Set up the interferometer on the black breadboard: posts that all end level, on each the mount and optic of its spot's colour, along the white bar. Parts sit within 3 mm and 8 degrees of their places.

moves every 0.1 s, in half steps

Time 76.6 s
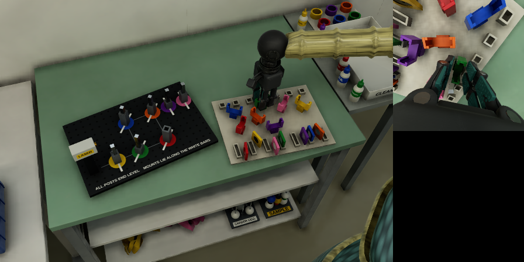C554 R550749459500600500460500592030e667677435

R500512500
hold
hold
R500504502500500500482
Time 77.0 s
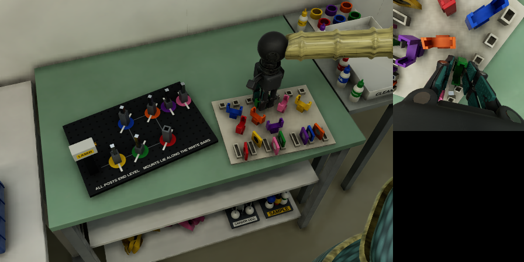C554 R550750459500600500460500592030e667677435

hold
hold
hold
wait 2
R498492502
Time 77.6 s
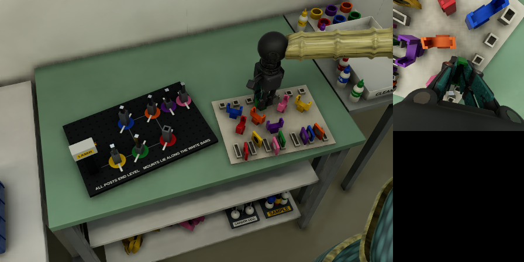C554 R550750459500600500460500592017e667677435

R498478502
R498458500
R494444497500498500500
R477434492500494500500e484476498
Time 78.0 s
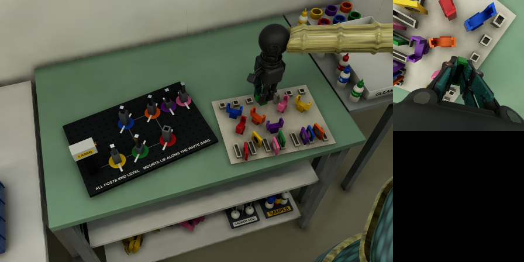C554 R550741459500600500460500591017e667673434

R455432485500490500500
R434438475500486498500
R419444467500482498500
R409456462500478500500
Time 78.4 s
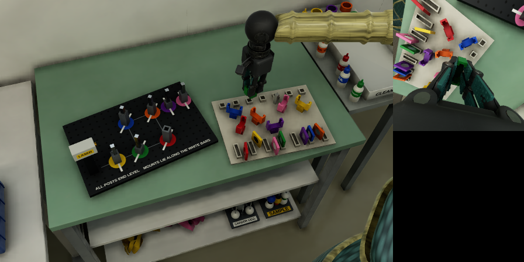C554 R537727453501600501450500587017e656666435

R404472460500476500500
R402488458500476500500
R400498457500476502500e408494510
R398502459500476502500e407500508
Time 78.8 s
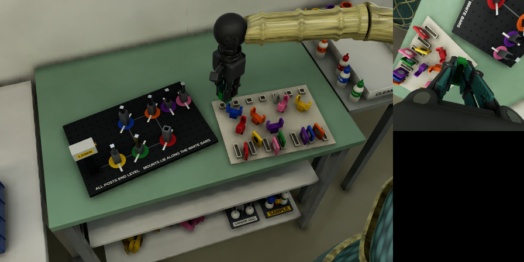C554 R516722444501600501436500576017e636662437

R400506459500476500500
R398504457500474500500
R398502457500474502500
R400504457500476502500
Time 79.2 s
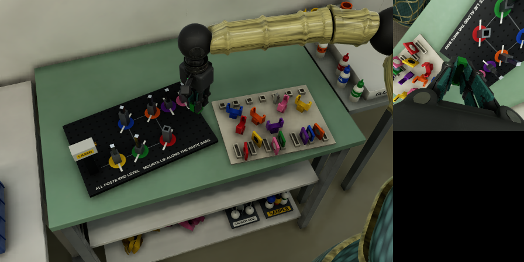C554 R496722435501600501424500565017e614661436

R400504457500476502500
R402502458500476502500
R400502457500476500500
R402504458500476500500
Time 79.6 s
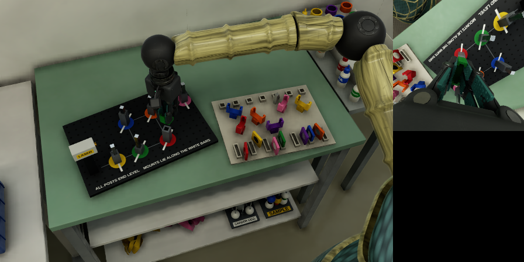C554 R472723424501600500412501548017e592662432

R404504458500476502500
R419504467500480502500
R438506475502484502500
R463512486502490502500
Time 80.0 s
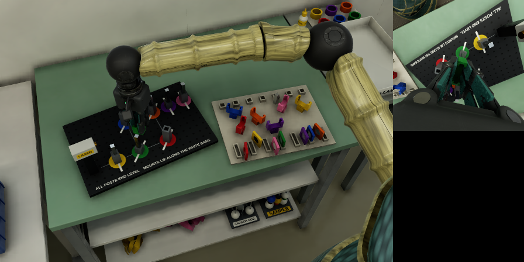C554 R453724416501600500406501534017e574664426

R485516494
R496512500
R502506500
hold
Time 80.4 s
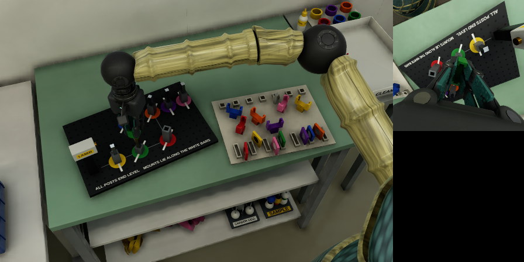C554 R451726415500600501405500532017e571665426

hold
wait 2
R502500502
R504500502
hold
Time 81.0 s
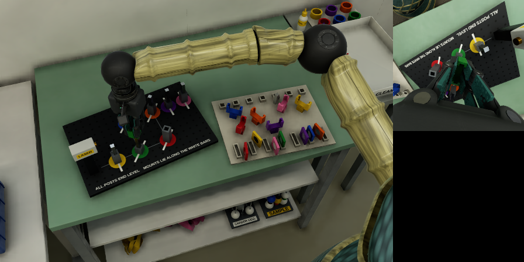C554 R451726415500600501405500532017e572665426

R504500500
hold
hold
R500504500
R500508500498498500500
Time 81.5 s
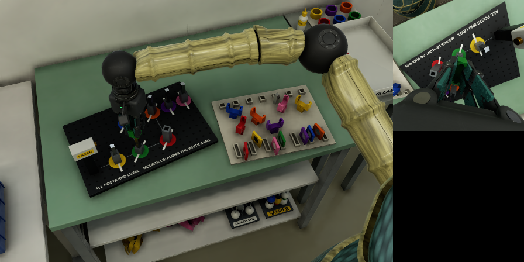C554 R451726415500600501405500532017e572665426

R502512502
R502512502
R502512500
R502512500
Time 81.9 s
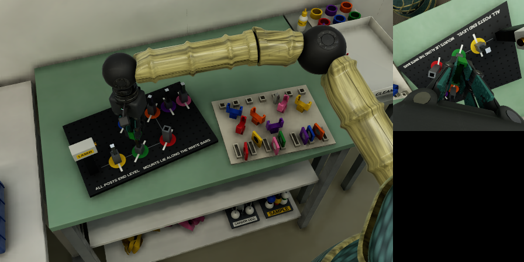C554 R451728415500600500405500531017e572666426

R502512502
R502512502
R502510500
hold
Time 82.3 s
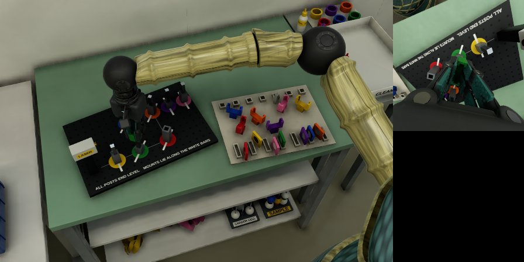C554 R451730415500600500405500531017e572667427

hold
hold
R502504502500500500510
R502504502500500500509
hold
